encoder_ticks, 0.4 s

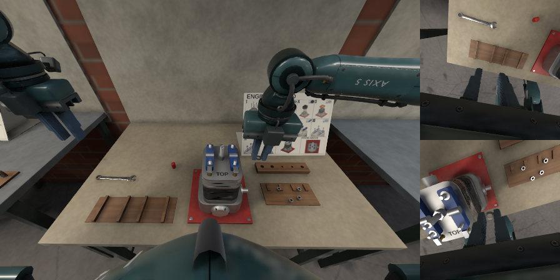R joints 110 42 -94 119 -73 91 -97, 369 -132 250, 1 0 -100, -10 -99 0, 15. L joints 107 70 -80 111 107 -112 -135, 375 331 317, -1 0 -100, 0 -100 0, 29. Torso joints 351. Base. Head 0 41. Camera 114 0 527, 75 0 -66, 0 -100 0
3296,2522,978,3403,1213,3081,944,15,3267,2844,1143,3314,3261,769,517,29,351,0,0,2048,2047,2517

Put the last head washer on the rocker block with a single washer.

3318,2399,1012,3355,1258,3082,968,0,3266,2845,1142,3316,3260,771,517,29,352,0,0,2048,2047,2517
